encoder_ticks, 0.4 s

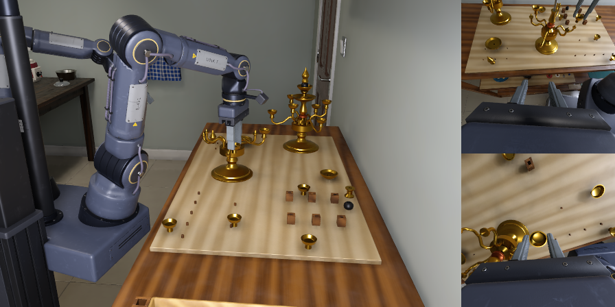R joints 8 -9 -22 105 -20 72 68, 287 -437 170, 4 0 -100, -100 6 -4, 36. L joints -3 22 33 98 7 47 124, 418 -67 229, 7 -68 -73, -99 -10 0, 42. Torso joints 503. Base. Camera -794 -830 581, 87 33 -36, 35 -94 0
2137,1944,1800,3247,1815,2868,2820,36,2011,2298,2423,3165,2125,2583,3457,42,503,0,0,2048

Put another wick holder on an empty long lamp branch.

2128,1933,1818,3244,1815,2887,2835,27,2011,2298,2423,3166,2125,2582,3457,42,503,0,0,2048
